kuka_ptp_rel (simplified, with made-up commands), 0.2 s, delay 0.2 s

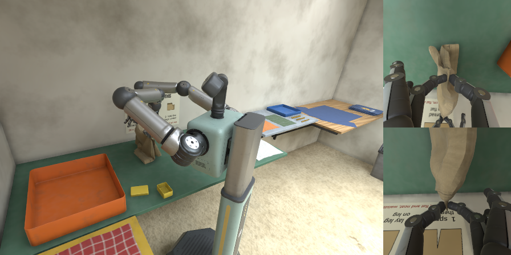R joints 114 0 -126 47 -75 30 67, 730 -115 211, 21 -8 -97, 37 93 0, 1, tips 0 -11 143, 23 78 145, 0 8 144, -23 85 143. L joints 122 14 -104 107 -70 14 70, 507 -16 209, 22 -9 -97, 42 91 1, 0, tips 0 12 143, 23 -88 140, 0 -6 144, -23 -78 145. Torso joints 666. Base. Camera -324 871 830, 47 -78 -42, -84 -54 7

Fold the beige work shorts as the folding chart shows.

R: PTP_REL {A1 0.30, A2 3.41, A3 0.95, A4 4.05, A5 -0.13, A6 -1.55, A7 0.25}
R: GRIP(0.0)
L: PTP_REL {A1 -0.60, A2 -2.54, A3 0.79, A4 -0.51, A5 -0.16, A6 -0.54, A7 2.11}
L: GRIP(0.0)
